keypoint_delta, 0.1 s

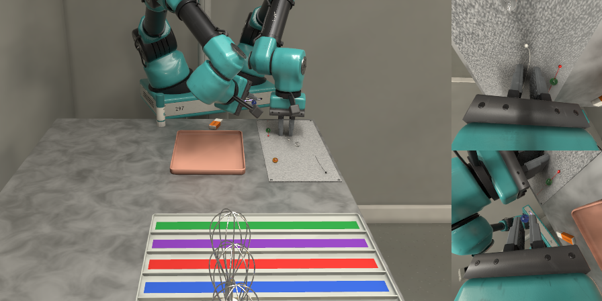R 65 454 1357, 55 46 70, -37 88 -29, 13. L 175 547 1378, 0 100 0, -99 0 12, 16. Camera 559, 0 41 91, 100 -1 0

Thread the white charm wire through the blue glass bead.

R500500500496511496505489503 L500501500516500498484500502
